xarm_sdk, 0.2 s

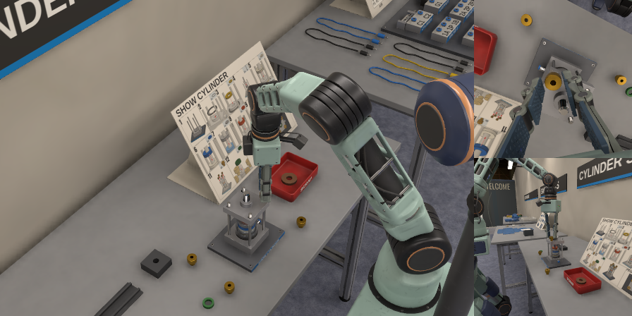R 425 -100 187, -1 -1 -100, -59 81 -1, 31. Camera -104 858 1289, 40 -62 -67, -85 -53 -1
arm.set_servo_cartesian([425.1, -99.6, 187.3, -179.7, -0.7, -143.7])
arm.set_gripper_position(190)

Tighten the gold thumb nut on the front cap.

arm.set_servo_cartesian([424.3, -100.1, 187.2, -180.3, -1.0, -116.2])
